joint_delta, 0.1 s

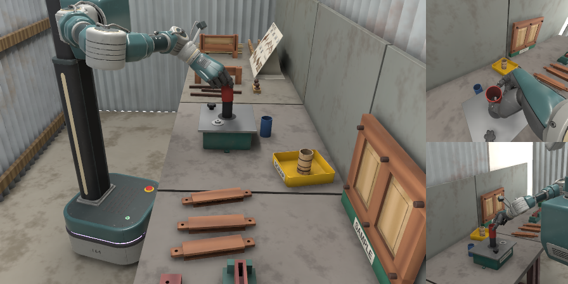R joints 92 45 -101 128 33 -77 142, 537 -35 212, 36 50 -79, 82 -58 1, 19, tips 15 23 124, 16 72 125, 7 43 69, -9 41 61, -21 40 55. Torso joints 572. Base. Camera 826 -1180 634, -24 84 -48, 96 29 1

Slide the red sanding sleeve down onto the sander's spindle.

R500504501495501506495485t506542482i506457480m500500497r499500497l500500499 B500500500
